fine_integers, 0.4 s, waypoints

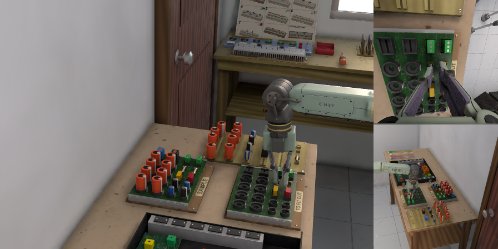R 737 -78 45, -9 8 -99, -76 64 12, 14. Base. Camera 1544 940 809, -40 -81 -43, -90 44 3
73719,-7848,4534,13083,-27941,-1742,1369,0,0,0

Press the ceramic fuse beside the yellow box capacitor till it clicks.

73332,-7467,2156,13033,-27814,-1984,1400,12,5,4
